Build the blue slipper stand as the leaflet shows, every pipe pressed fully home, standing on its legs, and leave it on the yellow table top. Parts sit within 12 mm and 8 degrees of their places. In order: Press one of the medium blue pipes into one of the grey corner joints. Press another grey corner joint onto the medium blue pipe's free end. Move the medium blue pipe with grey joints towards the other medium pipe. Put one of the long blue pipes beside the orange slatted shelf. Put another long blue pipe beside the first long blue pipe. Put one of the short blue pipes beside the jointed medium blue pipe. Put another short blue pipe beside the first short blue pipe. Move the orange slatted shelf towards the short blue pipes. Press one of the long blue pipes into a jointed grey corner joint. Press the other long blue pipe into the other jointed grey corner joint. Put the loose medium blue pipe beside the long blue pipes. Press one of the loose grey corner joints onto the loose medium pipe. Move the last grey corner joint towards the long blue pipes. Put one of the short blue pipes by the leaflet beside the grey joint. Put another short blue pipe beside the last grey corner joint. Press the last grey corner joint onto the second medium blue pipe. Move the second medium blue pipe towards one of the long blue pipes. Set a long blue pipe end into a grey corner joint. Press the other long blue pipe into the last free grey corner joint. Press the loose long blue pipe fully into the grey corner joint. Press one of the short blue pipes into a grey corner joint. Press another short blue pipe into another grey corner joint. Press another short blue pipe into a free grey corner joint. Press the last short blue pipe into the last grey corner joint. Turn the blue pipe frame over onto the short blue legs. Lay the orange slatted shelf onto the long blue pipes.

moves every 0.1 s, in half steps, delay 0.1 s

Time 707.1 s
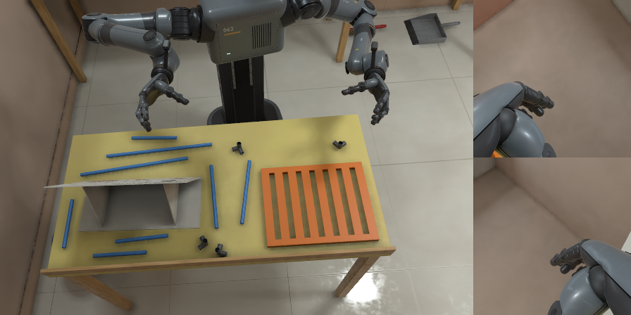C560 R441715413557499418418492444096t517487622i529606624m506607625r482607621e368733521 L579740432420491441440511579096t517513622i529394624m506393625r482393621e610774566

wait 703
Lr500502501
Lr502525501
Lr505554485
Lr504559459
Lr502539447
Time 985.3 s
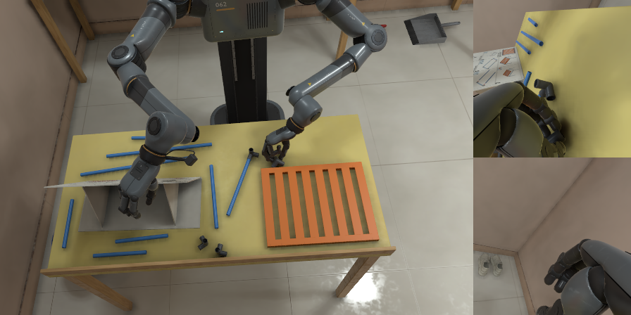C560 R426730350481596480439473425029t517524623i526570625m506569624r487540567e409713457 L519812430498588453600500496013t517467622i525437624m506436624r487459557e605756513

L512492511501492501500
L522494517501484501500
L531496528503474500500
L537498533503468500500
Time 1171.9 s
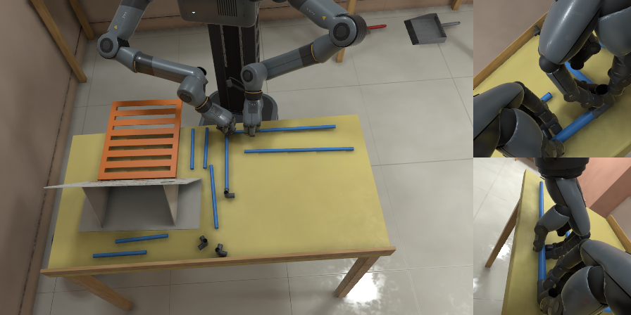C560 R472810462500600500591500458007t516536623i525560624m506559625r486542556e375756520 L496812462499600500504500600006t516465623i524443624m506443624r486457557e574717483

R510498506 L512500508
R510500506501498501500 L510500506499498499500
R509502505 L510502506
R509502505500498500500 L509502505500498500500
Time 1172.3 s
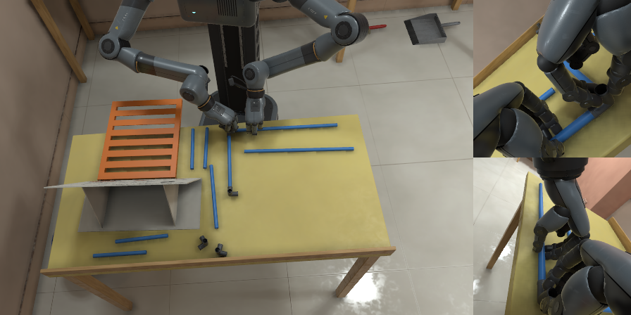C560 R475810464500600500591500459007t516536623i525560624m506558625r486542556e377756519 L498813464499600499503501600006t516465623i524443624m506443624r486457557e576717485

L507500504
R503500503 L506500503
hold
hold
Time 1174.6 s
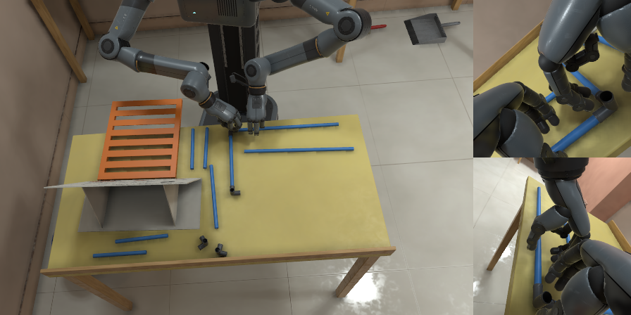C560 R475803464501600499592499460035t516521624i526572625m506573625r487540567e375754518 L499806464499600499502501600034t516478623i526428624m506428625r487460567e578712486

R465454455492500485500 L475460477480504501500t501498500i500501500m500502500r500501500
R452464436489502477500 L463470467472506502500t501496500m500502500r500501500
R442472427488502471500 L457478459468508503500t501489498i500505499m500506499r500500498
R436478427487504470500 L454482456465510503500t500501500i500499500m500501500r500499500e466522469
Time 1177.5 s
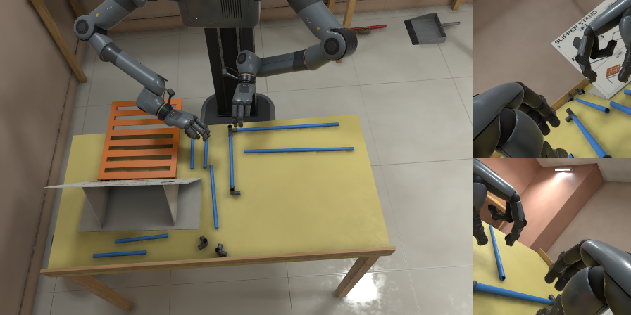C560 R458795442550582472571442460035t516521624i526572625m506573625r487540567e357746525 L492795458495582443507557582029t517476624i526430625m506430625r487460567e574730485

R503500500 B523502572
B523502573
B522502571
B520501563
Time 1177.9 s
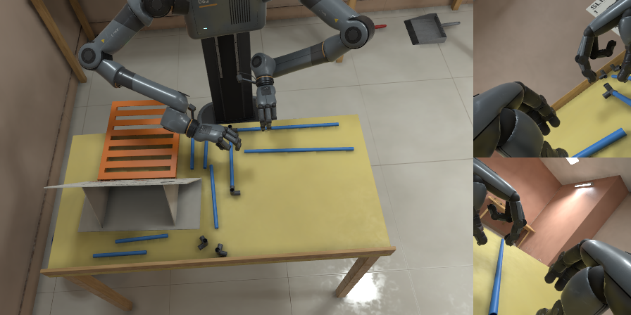C560 R486795431555582483578442477035t516521624i526572625m506573625r487540567e369746491 L515795454507582443489557581029t517476624i526430625m506430625r487460567e589730499

B517501554
B514501542
B509501529
R496498502 B504500512
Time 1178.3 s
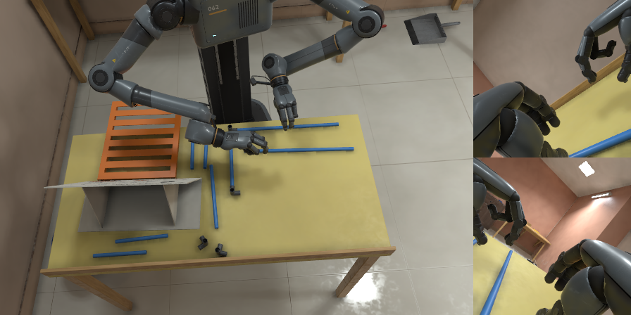C560 R505795427557582491581443487035t516521624i526572625m506573625r487540567e380746471 L530795454515582445478557579029t517476624i526430625m506430625r487460567e597730509

L497498500
R496498502
L497500500
hold
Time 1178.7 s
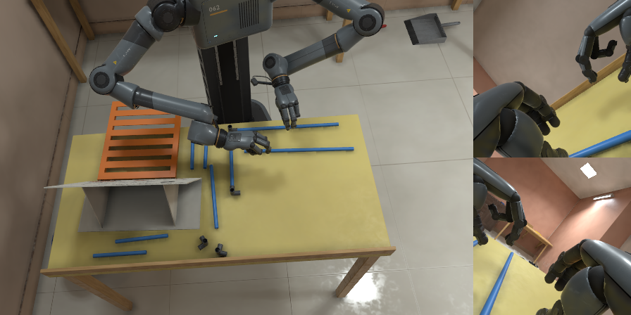C560 R504795428557582491581442488035t516521624i526572625m506573625r487540567e380745471 L530795454515582445478557579029t517476624i526430625m506430625r487460567e597730508

hold
hold
hold
R494498495500502503500 L497498497503502500500
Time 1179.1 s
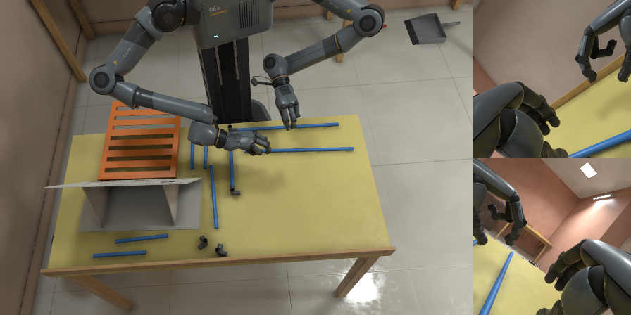C560 R504795427557582491581442488035t516521624i526572625m506573625r487540567e380745471 L530795454515582445478557579029t517476624i526430625m506430625r487460567e597731508

R491494486502506507500 L494498495507504501500
R482490476503512511500 L489498488514508502500
R472486465507518517500 L483496483521512503500
R465484455507522522500 L477494477526514504500
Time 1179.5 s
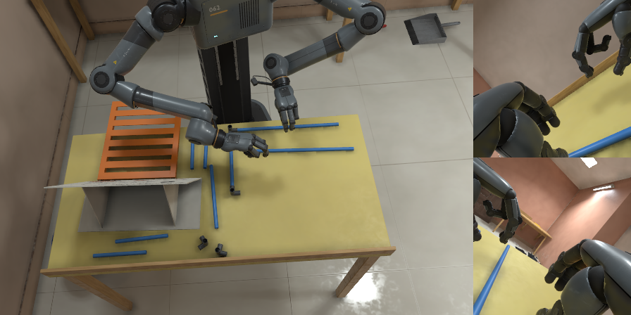C560 R500793422549587489584450479035t516521624i526572625m506573625r487540567e380749474 L527795452511587453482549585029t517476624i526430625m506430625r487460567e598727508

R462484447507524525500 L476496476529516504500e502456489
R460490443507520528500 L473496473530518505500e498454485
R460498443510516531500 L471498472530516505500
R461508441513510533500 L466506467533512505500
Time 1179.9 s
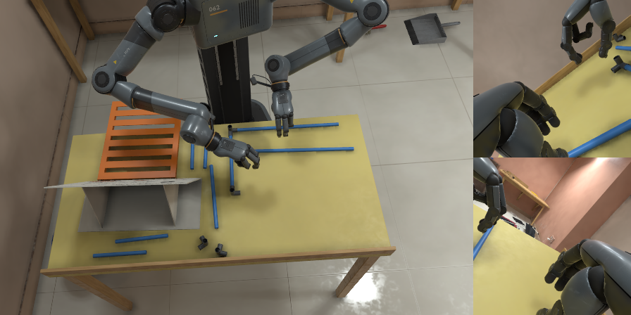C560 R491791410528595489588470464035t516521624i526572625m506573625r487540567e381748472 L521795447503596472491528596029t517476624i526430625m506430625r487460567e598718505

R464516444513504533500 L458514463534510504500
R466518448513502530500 L455520463530506503500e460488448
R469518456511500526500 L458522466526504501500e458494451
R480512471508500518500 L470518473518502500500e465498464
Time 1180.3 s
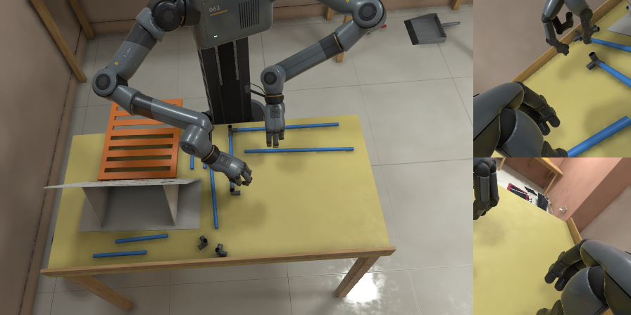C560 R483795399506600498591494460035t516521624i526572625m506573625r487540567e386743463 L512799440501600495496505600029t517476624i526430625m506430625r487460567e590715495

R489506482505500512500 L482512484511500502500e477498477
hold
L499500499
R500498500 L500498500
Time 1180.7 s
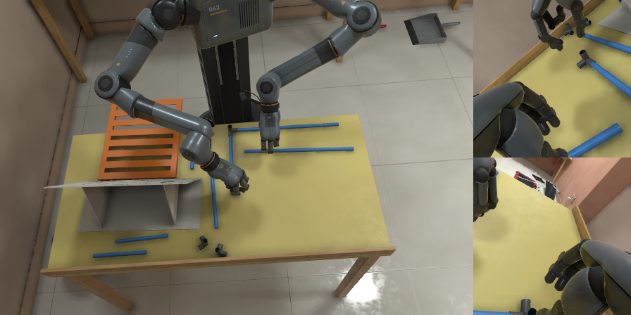C560 R481796397500600500592500460035t516521624i526572625m506573625r487540567e388742460 L510801438500600500496500600029t517476624i526430625m506430625r487460567e587715492

hold
hold
hold
R499506501 L500506503500502500500
R495512503 L499512504500504500500
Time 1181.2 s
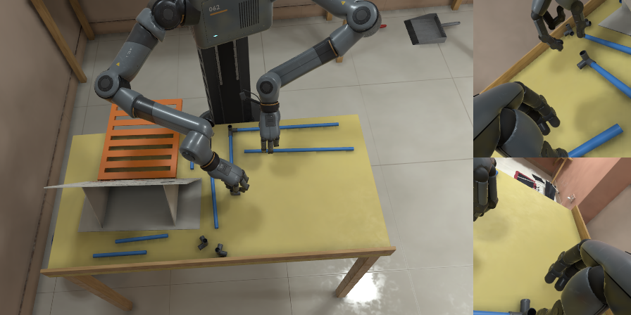C560 R481796397500600500592500460035t516521624i526572625m506573625r487540567e388742460 L510801438500600500497500600029t517476624i526430625m506430625r487460567e587715492

R492522503500502500500 L496520507500506500500
R489530501 L496526507500508500500
R490534502 L495530506500508500500
R493534502 L496530504500506500500
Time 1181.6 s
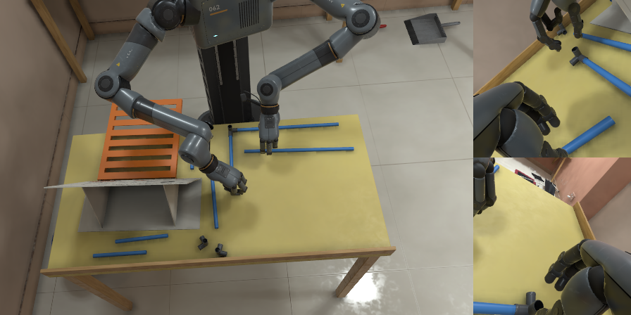C560 R479802397500600500591500459035t516521624i526572625m506573625r487540567e387744462 L509806440500600500502500600029t517476624i526430625m506430625r487460567e587719492

R496532502 L500528503
R499528501 L500526503e493514496
R500524500500502500500 L499524501
R500520500 L500518500
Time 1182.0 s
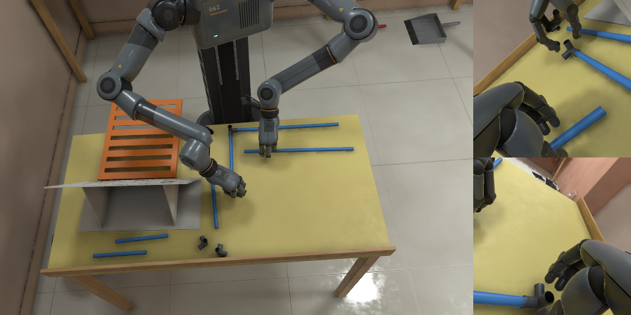C560 R478808398500600500591500459035t516521624i526572625m506573625r487540567e388746463 L509812440500600500503500600029t517476624i526430625m506430625r487460567e586722492

R500514500 L500512500
R500510500 L501508499
hold
hold
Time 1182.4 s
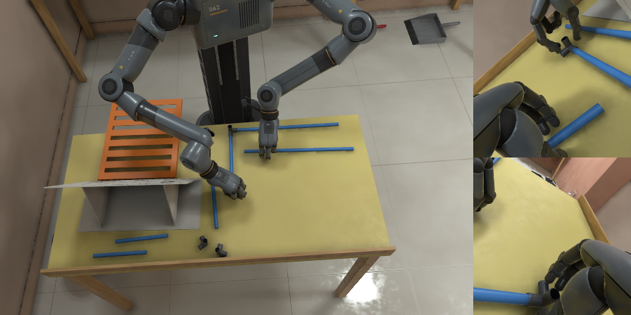C560 R478811398500600500591500458035t516521624i526572625m506573625r487540567e389747463 L509814440500600500503500600030t517477624i526430625m506430625r487460567e586723492

R500500500
hold
L501504501t500499500
R500502500
R500504500
hold
R500506500
hold
Lt499500500
hold
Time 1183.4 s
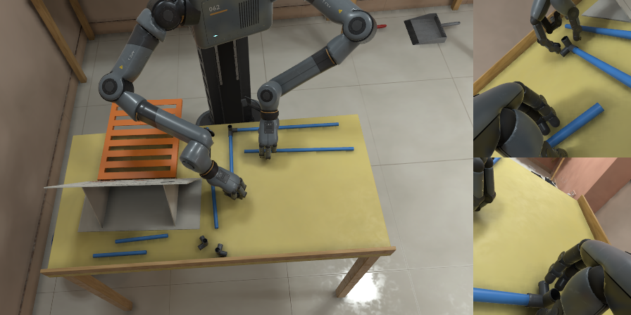C560 R478811398501600500591499458034t516521624i526572624m506573625r487540567e389748463 L509814440500600500503500600029t517476624i526430625m506430625r487460567e586723492

hold
R500500500
R500496500t501503500i500501500m500497500 Lt500497500i500503500m500503500
R500496500t501505500m500495500 Lt500495500i500505500m500505500
Rm500495500 Li499505500m500505500
Rt500504500m500495500 Lt500494500i499506500m500505500
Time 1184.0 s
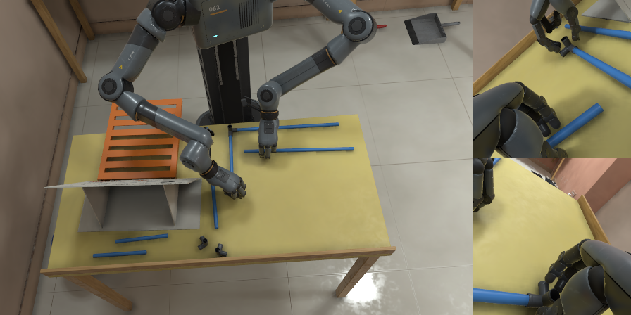C560 R478810398500600500591500458029t517525624i526573624m506568625r487540567e388747463 L509814440500600500503500600024t517475624i525434625m506435625r487460567e586723492

Rt500504500m500495500 Lt500494500i499505500m500505500
R500500497m500495500 Lt500494500i499506500m500505500
Rt500503500m500495500 Lt500492500i499506500m500505500
Rt500504500m500495500 Lt501491499i499506500m500506500
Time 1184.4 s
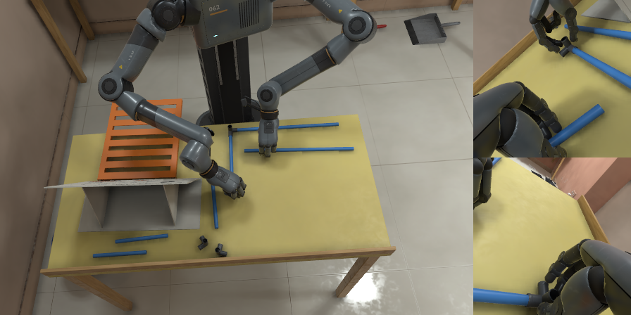C560 R478810398500600500591500458022t517529624i526573624m506562625r487540567e389747463 L509813440500600500503500600015t516472625i525441625m506441625r487460567e586723492

Rm500495500 Lt501490499i499506500m500506500
Rt500504500m500495500 Li499506500m500506500
Rt500501499i500499500m500498499 Lt501491498i500503499m500502499r500500499
Rt500507498i500497500m500497498r500500498 Lt502484495i500506497m500505497r500500497
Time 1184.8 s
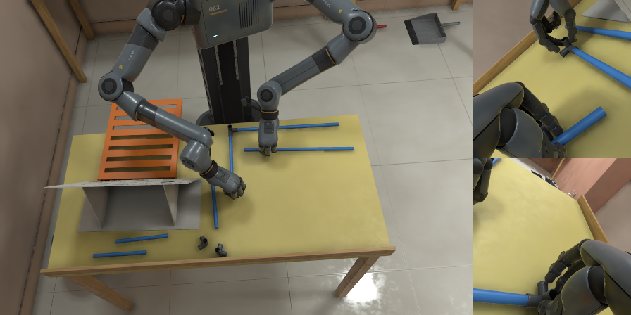C560 R478810398500600500591500458018t517531624i526573624m506559625r487540567e389747463 L509813440500600500503500600009t516470625i524445626m506445626r487460567e586723492

Rt501512496i500494499m500495497r500500497 Lt503476492i499509495m500508495
Rt501514496i500494499m500493497 Lt503476491i499510495m500509495r500500497
Ri500495499m500492496r500500497 Lt503476492i499512496m500510495r500500497
Rm500490496r500500497 Li499512496r500500497
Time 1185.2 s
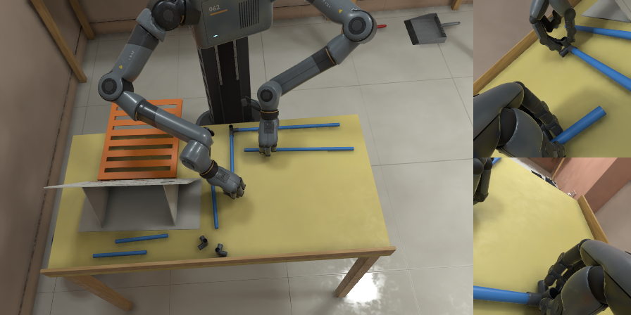C560 R478810398500600500591500458012t518535623i525566623m506560625r487540563e389747463 L509813440500600500503500600007t516468624i524444625m506444625r487460563e586723492

Ri500498500r500500497 Lr500500497
Rt501512496i500498500m500489496r500500497 Lr500500497
Rt501513496m500488495r500500497
Ri500498500 Lr500499497
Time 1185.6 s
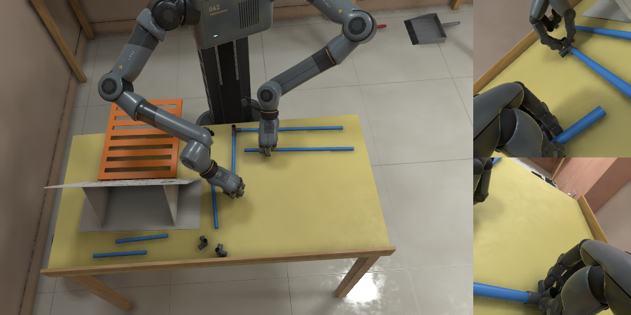C560 R478810398500600500591500458010t518535623i525564623m506560625r487540560e388747463 L509813440500600500503500600007t516468624i524445625m506444625r487460559e586723492

Rt500514496r500501498
Rt500514495i500498499m500487494
R499502499t500515495m500486494r500501499 Lr500499499
Ri500498499r500501499
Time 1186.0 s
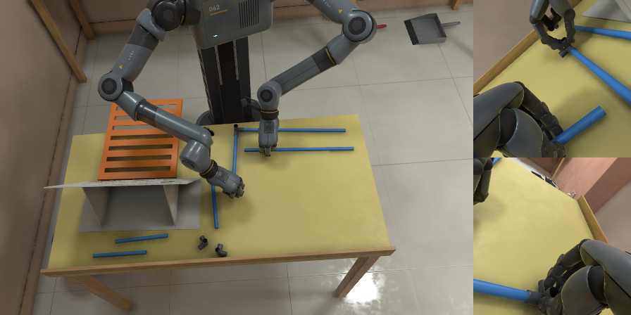C560 R478810398501600500591500458009t518536623i525562623m506560625r487541558e388747463 L509813440500600500503500600007t516468624i524445625m506444625r487459557e586723492

Rr500501499
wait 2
L501498499
L501488499
Rt500516494m500485493r500501500 L500470497
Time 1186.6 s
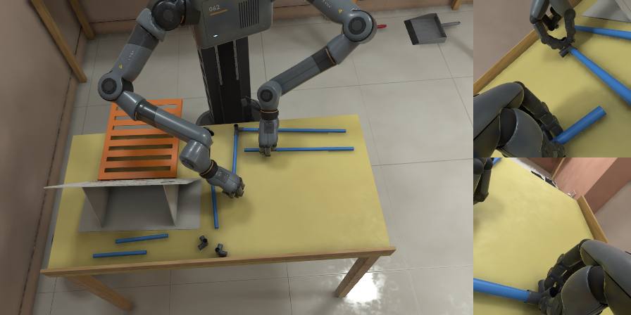C560 R478810398501600500591500458009t518536623i525562623m506560625r486542557e388747463 L509813440500600500503500600007t516468624i524445625m506444625r487458557e586722492

L500456494497500500500
L501452484493500499500e506470500
L500456470486502498500e498478496
L500464452477502498500e496496496
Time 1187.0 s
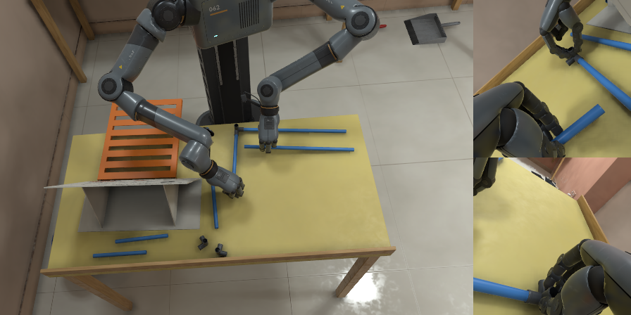C560 R478810398500600500591500458009t518536623i525562623m506560625r486543557e388747463 L509804438500600496503504600000t517463623i524447625m506447624r487458557e587717492

L501476439470502497500r500499500e496508496
L500486433470502497500m500504498e488520492
L500492428473502497500e484518488
L498502424487502496500e475510480
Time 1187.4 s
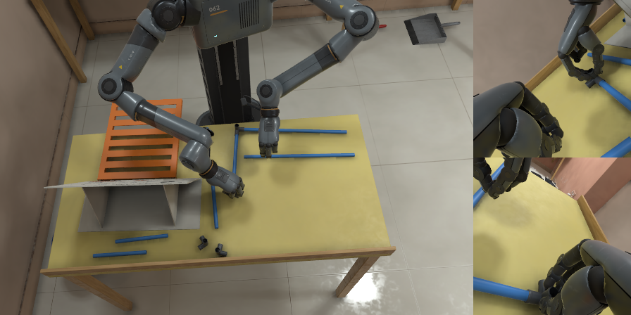C560 R478810398500600500591500458009t518536623i525562623m506560625r486543557e388747463 L509799423502597476505524597000t517458622i524449624m506451622r486457557e585720490

L498510421503500497500t502486494i499509496m500504498e466502472
L498520418517500496500e453492463
L497526419528500496500t502489496i499507497m500503499r500500499e441482458
L496528427529500494500t501498499i500502499m500499501r500499498e432482459
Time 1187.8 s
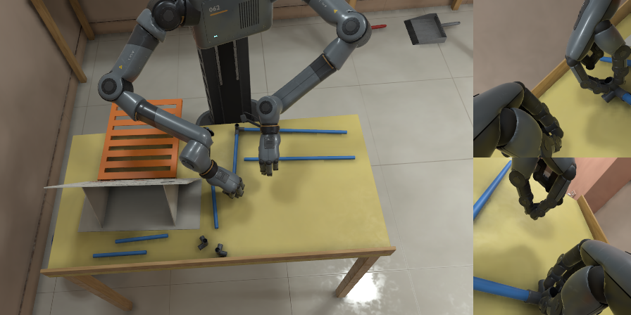C560 R478810398500600500591500458009t518536623i525562623m506560625r486543557e388747463 L509802406505598481506519598000t516457622i524449624m506451622r486457557e575718483

L494530438525500496500t500503500i500500501m500497501r500500499
L492530458518500498500i500501500m500497501r500501502
L492528476511500499500t500501500i500501500m500498501r500502504
L494522489t501497500i500502499m500501500r500502504
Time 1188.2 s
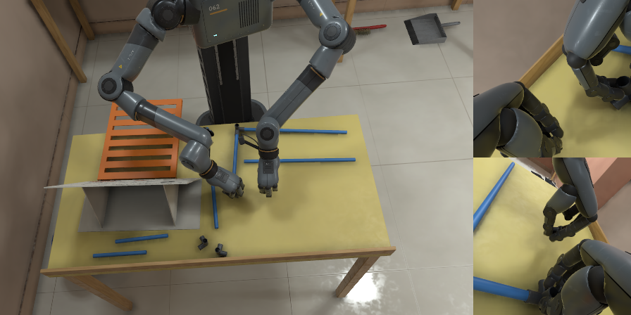C560 R478810398501600500591499458009t518536623i525562623m506560625r486543557e388747463 L507809395508600498507501600000t516461622i524448625m506448623r486457557e563719477

Rt499516494i500499500m500484492 L496514496501500499500t502489497i500505498m500505498
L497508500t502483494i499509496m500508496r500499500
Lt501492497i500505498m500503498r500499497
Lt500501500i500501500m500499501
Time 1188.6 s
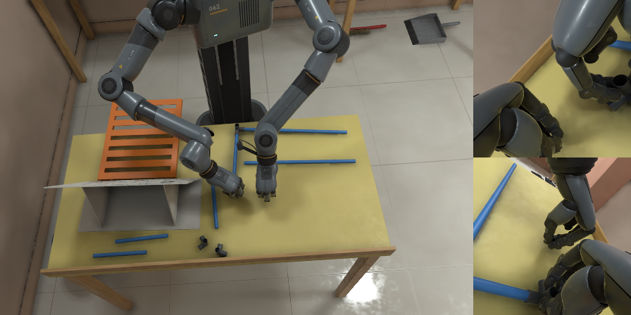C560 R478810398501600500591500458009t518536623i525563623m506560625r486543557e388747463 L506812395508600500507500600000t516458622i524449624m506450623r487458559e561720476

Lt501502500i500500499m500498501
Li500501500r500500501
Lr500500503
Li500501500r500501503
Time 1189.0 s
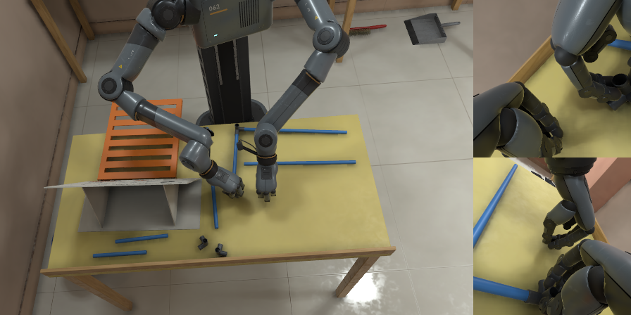C560 R478810398501600500591500458009t518536623i525563623m506560625r486543557e388747463 L507812395508600500507500600000t517460622i524448625m506448624r487458557e561720476

Lt501496500i500503499m500501500r500501503
Lt501489497i500506498m500505498r500500501
Lt502488496i499507497r500499498
Lt501497499i500503498m500501499
